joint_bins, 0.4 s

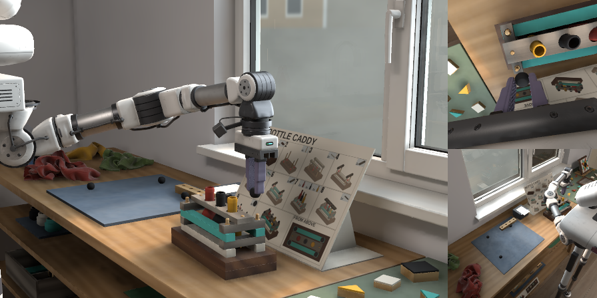R joints 22 104 86 61 80 101 101, 616 -511 186, 0 1 -100, 9 100 1, 24. Torso joints 587. Base. Camera -251 -1674 538, 55 82 -18, 83 -56 0

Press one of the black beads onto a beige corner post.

132 124 131 124 130 125 131 0 128 128 128 128
